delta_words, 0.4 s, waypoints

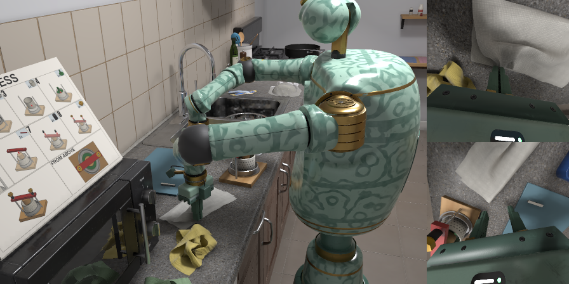R -66 615 1283, 0 100 0, -97 0 -23, 43. L -74 703 1079, 0 100 0, 63 0 78, 2. Base. Camera 726, -1 39 92, 100 4 0

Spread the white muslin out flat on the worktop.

R away 1 cw 1 L left 2 down 8 near 2 tipaway 0 open 15 B500500500
